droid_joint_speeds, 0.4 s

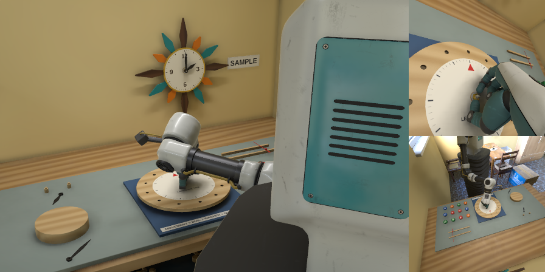R joints 7 23 89 -13 -86 73, 418 -476 39, -1 0 -100, 28 -96 0, 7, tips 18 31 107, 18 62 108, 6 45 64, -10 43 57, -22 41 51. Torso joints 451. Base. Camera -18 464 590, 35 -86 -37, -93 -37 0

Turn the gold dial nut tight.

[-0.49, 0.66, 0.31, 1.26, 1.04, -1.47, 0.93, 0.000, 0.000, 0.000, 0.000, 0.000, 0.000, 0.000, 0.000, 0.014, 0.000, -0.009, 0.011, 0.000, 0.001, 0.008, 0.000, 0.000, 0.000, 0.000]
